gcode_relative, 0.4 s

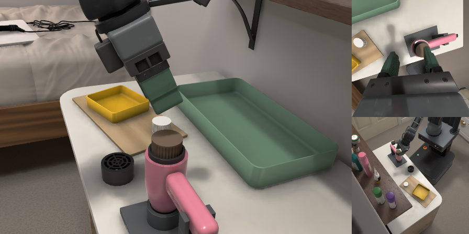R 542 -19 209, 33 -28 -90, -39 -91 14, 58. Camera 291 -350 403, 57 66 -49, 78 -63 5

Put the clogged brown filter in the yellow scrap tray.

G91 G1 X-3.6 Y-30.6 Z-5.5 A0.1 B-12.8 C-3.0 S57.4
